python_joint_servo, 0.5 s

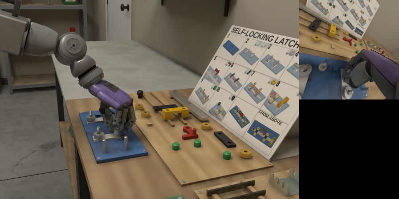R joints -62 72 49 -26 -41 44, 367 521 30, 0 0 -100, 83 56 0, 18, tips 15 31 122, 23 65 123, 6 63 123, -8 29 64, -17 31 57. Torso joints 705. Base. Camera 907 59 376, -64 68 -35, 72 69 3
arm.servo_j([-1.088, 1.250, 0.049, -0.453, -0.715, 0.762])
arm.gripper.move(0.018)
arm.move_thumb(0.015, 0.031, 0.122)
arm.move_index(0.023, 0.065, 0.123)
arm.move_middle(0.006, 0.063, 0.123)
arm.move_ring(-0.008, 0.029, 0.064)
arm.move_little(-0.017, 0.031, 0.057)
torso.move(0.705)
base.move(0.000, 0.000, 0.000)

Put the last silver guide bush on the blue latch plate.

arm.servo_j([-1.088, 1.242, 0.050, -0.458, -0.708, 0.767])
arm.gripper.move(0.003)
arm.move_thumb(0.015, 0.035, 0.121)
arm.move_index(0.023, 0.062, 0.122)
arm.move_middle(0.006, 0.062, 0.122)
arm.move_ring(-0.008, 0.028, 0.063)
arm.move_little(-0.016, 0.031, 0.057)
